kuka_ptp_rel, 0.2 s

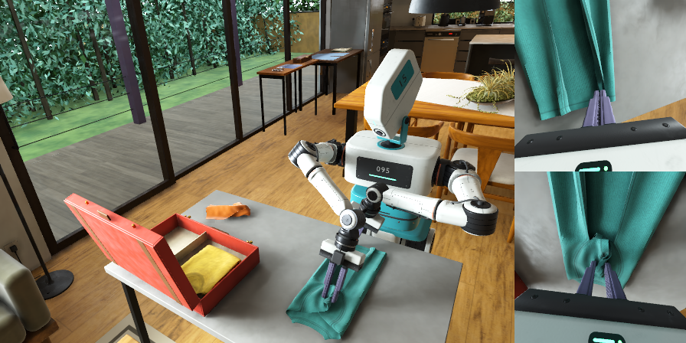R joints 113 2 -123 78 -85 62 -104, 588 -17 814, 41 -9 -91, 4 100 -8, 22. L joints 95 19 -94 123 -92 67 -75, 297 -57 806, 0 -32 -95, 0 -95 32, 3. Torso joints 226. Base. Camera 1353 290 1672, -73 -52 -45, -55 83 -7

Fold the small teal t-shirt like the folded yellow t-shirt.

L: GRIP(21.9)
